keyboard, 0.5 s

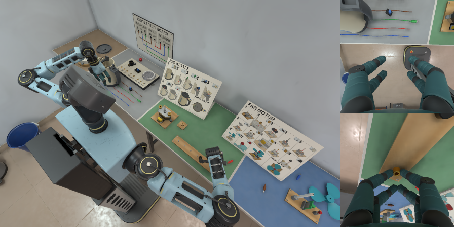R 308 983 268, 35 93 -7, 19 0 98, 11, tips 19 -15 131, 19 13 131, -19 7 129, -19 -7 129. L -394 748 745, 8 100 2, 76 -5 -64, 46, tips 19 31 131, 19 -31 131, -19 -31 131, -19 31 131. Base. Camera 1020, 2 83 56, 100 -2 0

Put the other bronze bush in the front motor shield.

R> a58 r61 w73 q3 x11
